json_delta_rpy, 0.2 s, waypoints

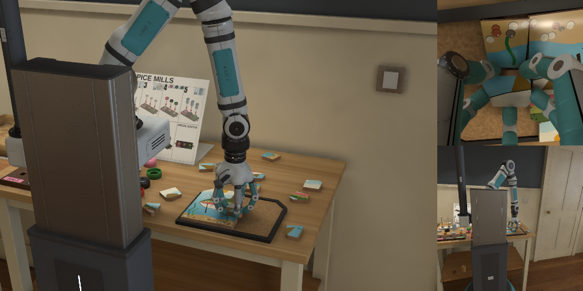R 169 -293 37, -1 1 -100, 86 51 0, 44, tips 0 -30 146, 28 -9 146, 18 24 147, -18 24 147, -30 -10 147. Base. Camera -1038 -728 781, 85 34 -40, 37 -93 -1

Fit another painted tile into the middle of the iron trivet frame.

{"arm": {"position": {"x": -1.1, "y": 2.4, "z": -1.4}, "grip": 0.19, "thumb": {"thumb_x": 0.0, "thumb_y": 7.4, "thumb_z": -3.2}, "index": {"index_x": -9.0, "index_y": 4.0, "index_z": -3.0}, "middle": {"middle_x": -10.5, "middle_y": -10.4, "middle_z": -6.0}, "ring": {"ring_x": 8.7, "ring_y": -11.3, "ring_z": -5.8}, "little": {"little_x": 14.3, "little_y": 4.8, "little_z": -5.9}}, "base": {"forward": 0.1, "left": 0.9, "turn_left": 0.0}}
